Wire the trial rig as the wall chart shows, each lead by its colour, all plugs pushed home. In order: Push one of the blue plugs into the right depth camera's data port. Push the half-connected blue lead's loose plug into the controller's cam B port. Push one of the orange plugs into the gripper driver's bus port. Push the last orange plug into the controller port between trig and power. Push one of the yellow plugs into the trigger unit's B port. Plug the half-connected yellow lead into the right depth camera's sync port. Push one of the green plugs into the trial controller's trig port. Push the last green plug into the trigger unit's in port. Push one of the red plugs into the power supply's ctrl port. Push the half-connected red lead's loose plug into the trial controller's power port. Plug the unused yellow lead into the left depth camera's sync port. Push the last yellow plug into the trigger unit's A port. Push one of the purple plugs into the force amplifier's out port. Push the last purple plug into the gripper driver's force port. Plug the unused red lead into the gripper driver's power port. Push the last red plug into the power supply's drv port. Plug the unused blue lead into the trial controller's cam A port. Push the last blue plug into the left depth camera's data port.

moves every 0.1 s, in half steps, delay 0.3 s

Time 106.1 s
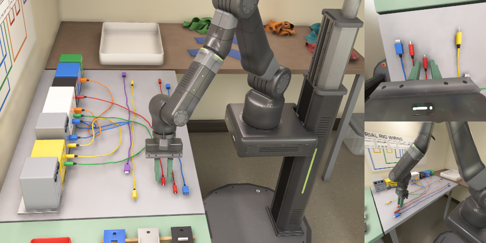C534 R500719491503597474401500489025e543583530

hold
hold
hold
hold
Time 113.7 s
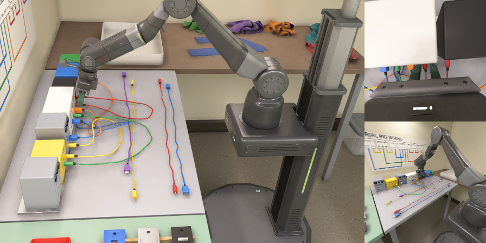C534 R416711583474596497489500599021e506600573

R500484500
R503468497500500500503
R526456475500494500500
R552454450500486500500
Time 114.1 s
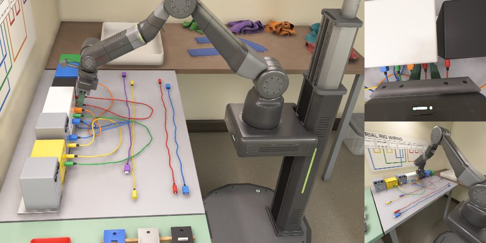C534 R416710583474596497489500599021e507599573

R568462424500474500500
R574480405500464500500
R571492394500456500500
R567494390500452500500
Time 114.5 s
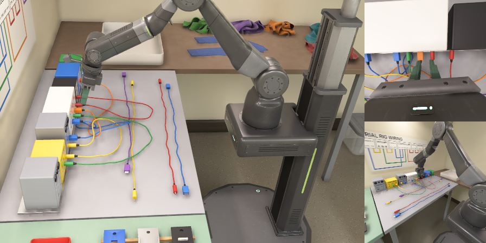C534 R425701573474596494478500598024e515590569

R565496389501448499500
R565496389500446497500
R564498387499444499500
R562500389499444499500
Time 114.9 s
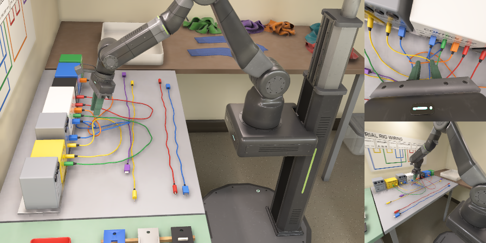C534 R440700550477596486446499584024e524584560

R562500389499442499500
R561502387500442500500
R561504387500444500500
R561506387499446499500
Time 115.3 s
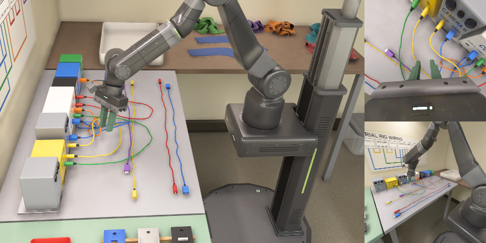C534 R453700526486597478416500555024e530582551

R561508390499450499500
R560510392500454500500
R558516393499458499500
R556522399499462499500
